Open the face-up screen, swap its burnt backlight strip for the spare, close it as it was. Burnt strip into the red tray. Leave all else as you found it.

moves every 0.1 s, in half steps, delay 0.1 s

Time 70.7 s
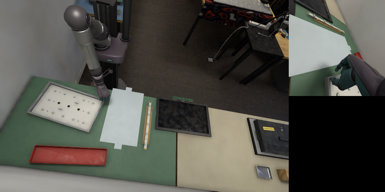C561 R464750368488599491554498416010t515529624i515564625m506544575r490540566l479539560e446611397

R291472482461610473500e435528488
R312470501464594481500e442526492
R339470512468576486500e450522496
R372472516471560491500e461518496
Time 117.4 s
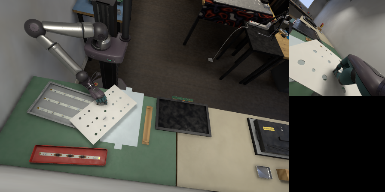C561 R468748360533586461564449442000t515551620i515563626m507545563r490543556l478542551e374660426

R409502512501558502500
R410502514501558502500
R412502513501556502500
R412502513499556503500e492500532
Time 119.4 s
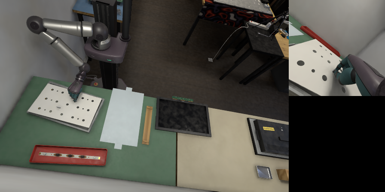C561 R418754365482586453480450416000t515550620i515563626m507545563r490543556l478542551e369666440

R502500499504502499500
R501502497509506495500
R501508496513508494500
R501512496513510494500
R501522497509508495500
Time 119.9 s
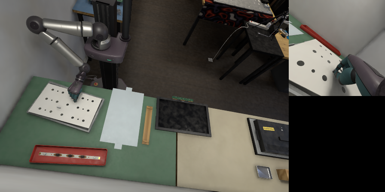C561 R418755365483588456478453415000t515550620i515563626m507545563r490543556l478542551e369665439

R502530499
R503536501
R503536501e499538492
R501526502e496528501
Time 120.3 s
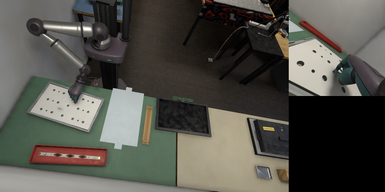C561 R418759364483590460474457414000t514550620i515563626m507545563r490543556l478542551e370668436

hold
hold
hold
hold
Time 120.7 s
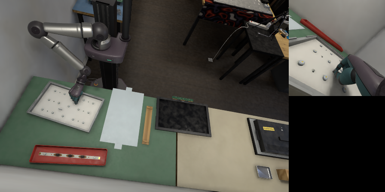C561 R418762364483590460474457414000t515551620i515563626m507545563r490543556l478542551e369671436

R500498500504500499500t503516492i507463483
R499496498509498497500t500499500i500499500
R499492496516498492500t500498500i500502500
R499490496524496490500t500496500i500505499
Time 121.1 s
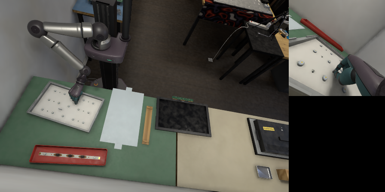C561 R418762364484591463473460413000t514549620i515564626m507545563r490543556l478542551e370670436

R496486495529496486500t500484502i500509499m500500502r500499502l500499501
R498484494531496485500t501476503i500511499m500497504r500498504l501498505
R499484496525496487500t501478503i500505500m500498508r500499503l500499504
R499484498520498489500t501480503i500498500m500499507r500499506l501498504
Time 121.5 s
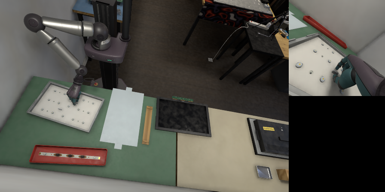C561 R418761364491597476473474407009t515534622i515574625m507543566r490541559l478540553e372658434

R500470500t501485502m500501506l500499504
R501450504501500497500t500490501m500501504r500499505l501499504e513446519
R503438508486500503500t500501500r500499503
R505436513477500506500t499506500r500500502
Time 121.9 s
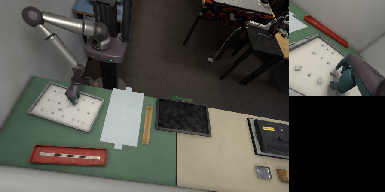C561 R418756364495598481473481406025t516516624i515570625m507543573r490540564l479539558e375648434

R503448514473500507500r500500501l500500501
R505460513475500508500
R503476509t500502500
R504486505491500503500
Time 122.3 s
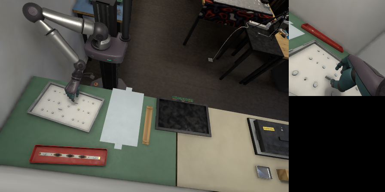C561 R418748365491595469474468409019t515523624i515570625m507543574r490540566l479539559e373647441

hold
hold
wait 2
Rt500499500i500501500m500500501
Rt500492502i501510502m499501512
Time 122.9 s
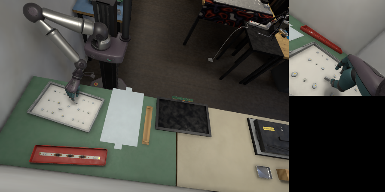C561 R418747365491594467474465410018t515524624i515570625m507543574r490540566l478539559e373648442

Rt500479502i503522502m498512533
Rt500470499i507530499m497537547
Rt500472497i506525497m500554538
Ri505515497m502546519
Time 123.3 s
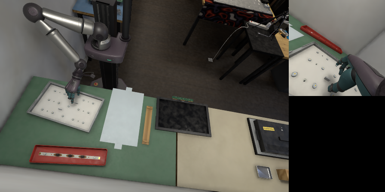C561 R418747365491594467474465410076t515496625i521600626m504574622r490540566l478539559e373648442

Rm502530503
Rm501515500
Ri501501500
hold
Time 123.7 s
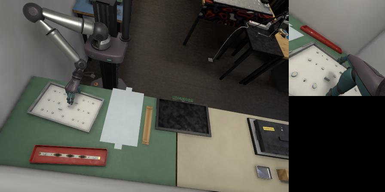C561 R418747365491594467474465410096t515488623i523605625m506605625r490540566l478539559e373648442

Rt500504501i500497501m500498500
R501496502t500517502i500486501m500488500
R501490502t500516501
R501488502t500513501i500489500m500489500
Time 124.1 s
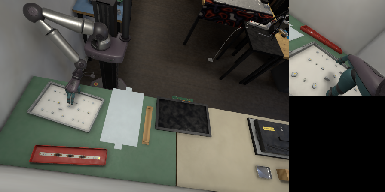C561 R418747365491594467474465410086t515497625i523596626m506599626r490540566l478539559e373648442

Rt500509500i500491500m500489500
Rt500512500i500489500m500488500
Rt500511500i500490500m500488500
Rt500510500i500490500m500488500
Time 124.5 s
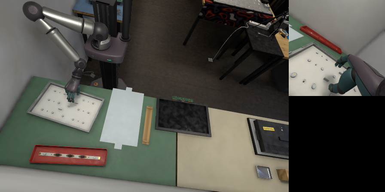C561 R418746365491594467474465410058t515512625i523583626m506585626r490540566l478539559e373647443

Rt500509500i500488500m500488500
Rt500509500i500488500m500487500
Rt500510500i500493500m500489500
Rt500504500i500494500m500494500
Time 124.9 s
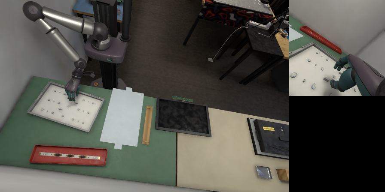C561 R418746365491594467474465410032t515523625i523570626m506570626r490540566l478539559e373646443

R504498499500498500500t500505499m500496499
R511498496500496500500t501508498i500494499m500495499
R523498492500490500500t500502500i500498500m500499500
R538496487500482500500
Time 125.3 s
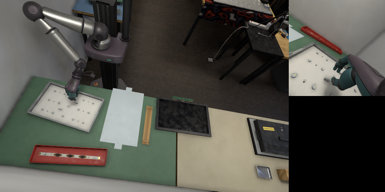C561 R419745365491594467475466409018t515530624i523564625m506564625r490540566l478539559e373646443

R554496484501474502500i500501500
R571494480501466502500e517484452
R588494479501458502500e526478438
R605496479501452504500e531474424
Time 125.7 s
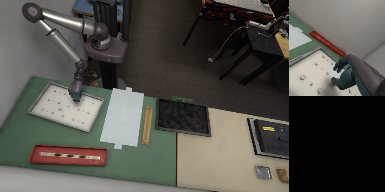C561 R427745362495594466488466407021t515529625i523564625m506565626r490540566l478539559e374645438

R621496484503444503500e538472419
R634496490504438505500e546470412
R646496501504430507500e556466409
R656496512504424507500e565464406
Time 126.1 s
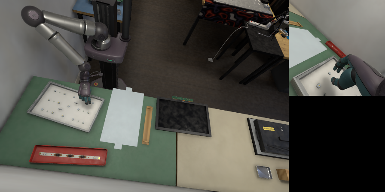C561 R445744359503594467516467407021t515529625i524564625m506565626r490540566l478539559e380641426

R663498527505420509500e575462405
R667500542506414513500e586460405
R664502560507410514500e597460408
R659502575508406518500e608458414
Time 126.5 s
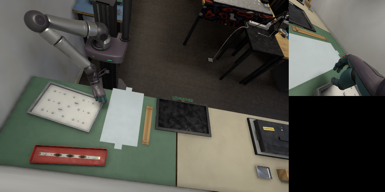C561 R470745363510596473554472421021t515529625i524564625m506565626r490540566l478539559e391636411

R651506590507404521500e616456420
R638506601506402523500e623456428
R623508612505402526500e631458438
R606510618504402530500e635458450
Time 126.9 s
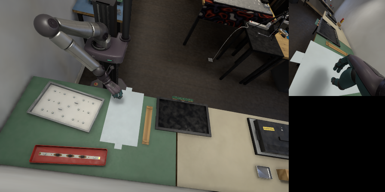C561 R493746377511598482589482457021t515529625i524564625m506565626r490540566l478539559e408629398

R587510620503402533500e637458462
R570510618499402534500e640458476
R553506613495404535500
R538506605492406539500
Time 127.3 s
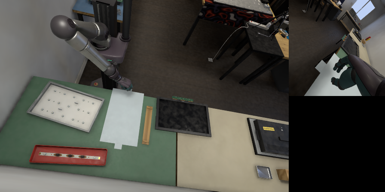C561 R507747394502599486600499507021t515529625i524564625m506565626r490540566l478539559e430622392

R524502595490410539500
R516500583486412539500
R507496571483418537500
R505494559480422534500e605470534
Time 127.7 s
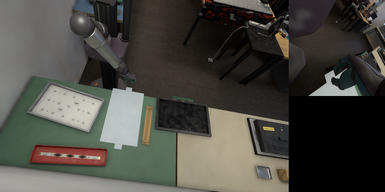C561 R511748408490597478584520551021t515529625i524564625m506565626r490540566l478539559e450615393

R503490547477426533500e593472538
R503486539477432531500e584474541
R503482528476438527500
R506480523475444525500
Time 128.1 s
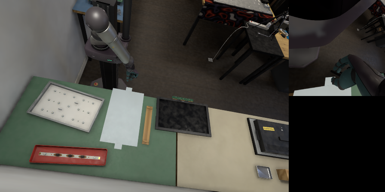C561 R511746415485591462553540575021t515529625i524564625m506565626r490540566l478539559e466611398

R506480517475448521500
R509480514477454519500
R510480509478460516500
R509480508481466513500
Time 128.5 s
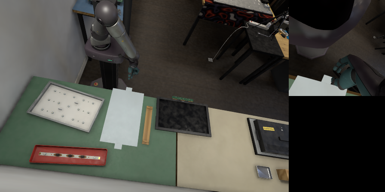C561 R513743417487584447527554580021t515529625i524564625m506565626r490540566l478539559e476607406

R508482506482472510500
R506484506486478507500
R506488504489484506500
hold
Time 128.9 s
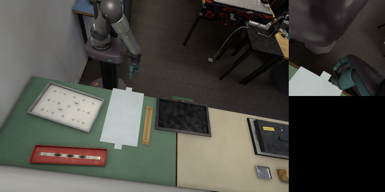C561 R514740417492578438512563577021t515529625i524564625m506565626r490540566l478539559e480605411

hold
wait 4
R496500501
hold
hold
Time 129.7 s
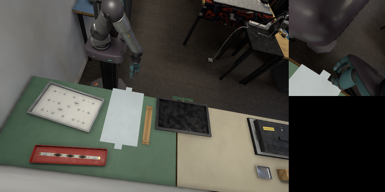C561 R515740417492577436509564576021t515529625i524564625m506565626r490540566l478539559e481605412

R496498501
hold
hold
hold
R498518494497500497500
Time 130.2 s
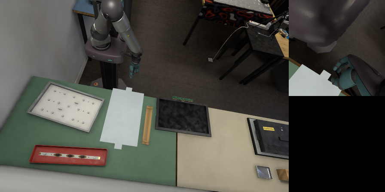C561 R514740417492577436509564576021t515529625i524564625m506565626r490540566l478539559e481605412

R497540486494500494500
R496566476490500491500
R495584472488500489500
R492588471488500489500
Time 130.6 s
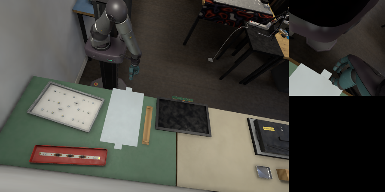C561 R514746415495575434511566574021t515529625i524564625m506565626r490540566l478539559e486606413

R491586473490500491500e588564487
R491578473490500491500e550578443
R493568468
R495554461
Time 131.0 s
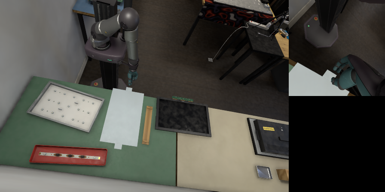C561 R513759410497571430514570570021t515529625i524564625m506565626r490540566l478539559e501615413

R497536461
R496518463
R495508472499498498500
hold
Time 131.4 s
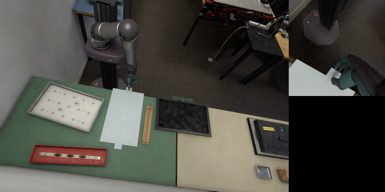C561 R513764404499570429515570569021t515529625i524564625m506565626r490540566l478539559e501623404

hold
Rt500506500i500495500m500495500
Rt500507500
R499498503i500495500m500494500
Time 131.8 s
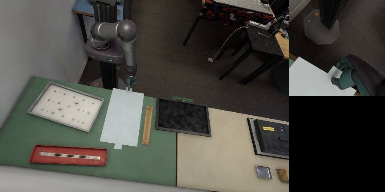C561 R513765402500570429515570569014t515532625i524562626m506562626r490540566l478539559e500623402

Rt500506500i500499500m500494500
Rt500506500m500494500
Rt500506499m500499499
Rt500502499i500498499m500497498
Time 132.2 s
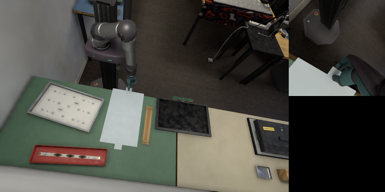C561 R513765402500570429515570569007t515538625i524561626m506558627r490540566l478539559e500623402

Rt502519492i498488496m499488494r500500499l500500499
Rt505537479i496479491m499478488r500500497l501500498
Rt509549464i495473486m498472482l501501497
Ri496475487r500500497
Rt510546466m499473482r500500497l501501497
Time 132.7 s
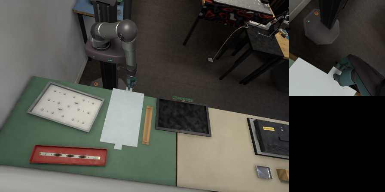C561 R513765402499570428515571569000t514542623i521556624m505556625r490540563l479539558e500623402

Rr500500497
Rt509544467r500500497l500500498
Rr500500497l500500498
hold
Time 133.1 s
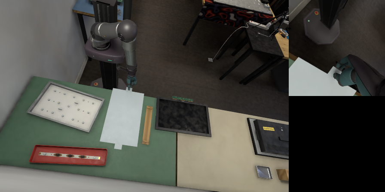C561 R513765402499569428515571568000t514544622i523556624m506556625r490540560l479540555e500623402

Rm497473481r500501498l500501498
R498498501
R496482501502500506500
R497464499502500512500t509543468m497472481r499501499l500501499
R499448498501500515500e534436617
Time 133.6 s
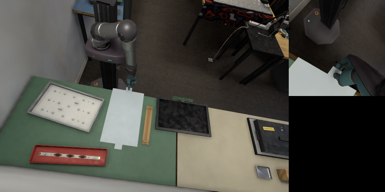C561 R513764402499569428515571568000t515544622i523556624m507556625r491541558l479541552e500623403

R506440498500500513500e505438589
R506436498499500509500t509543469r500501499e469446544
R501418496499502509500e429440514
R495394491496500508500e393430507
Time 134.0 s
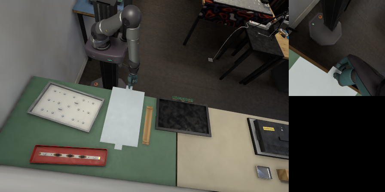C561 R513756402494568427510573568000t515544622i523556624m506555625r490542557l478542551e503613418

R492372482496500506500
R491358473495500504500
R490352465494500502500
R490352459
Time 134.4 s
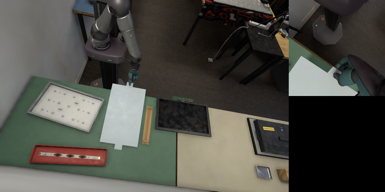C561 R513738399492566425508575566000t515544622i523555624m506554625r490542556l478542551e485602420

R492354452496500501500
R490356446
R491358437t508543468i496479489m498476483r500501499
R489362430
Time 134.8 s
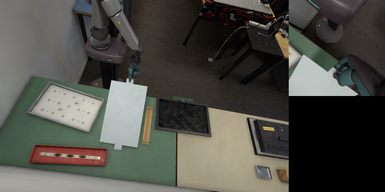C561 R512716392492564424507577564000t516543622i523554624m506553624r490542556l478542551e466593431

R488366422
R488368415
R488372409t508544468m498478485
R486378403
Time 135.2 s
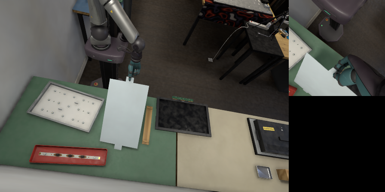C561 R510696380492564424507576564000t516543623i522554624m506552623r490543556l478542551e458589442

R486382397
R485388393
R485388393
R484386398
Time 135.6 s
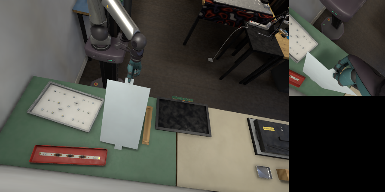C561 R509678365492565424507576564000t516542623i522554623m506552623r490543556l478542551e456589442

R486384422t507546466m498478486
R492382452
R495396479
R496414495
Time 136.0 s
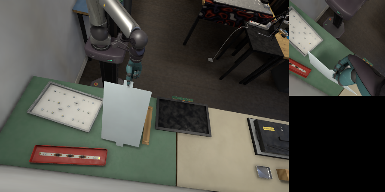C561 R507661351492565425507576565000t516541623i522553623m506552623r490543556l478542551e456590437

R496444501t507547465i497482490m498479486
hold
hold
R499494503
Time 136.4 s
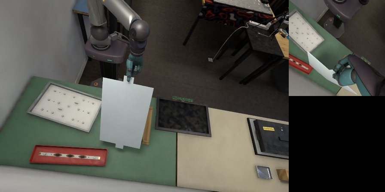C561 R507650350492565424507576565000t516541623i522552623m506552623r490543556l478542551e456590438

hold
hold
R484496503497508499500
R468494505497518499500
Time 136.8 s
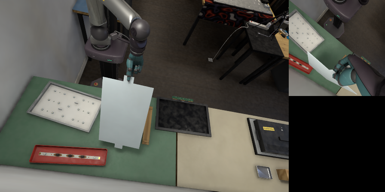C561 R507650350491565424507576564000t516541623i522553623m506552623r490543556l478542551e456590438

R446492504499530496500
R430490505501538496500
R417488503500546494500
R408488504502550493500
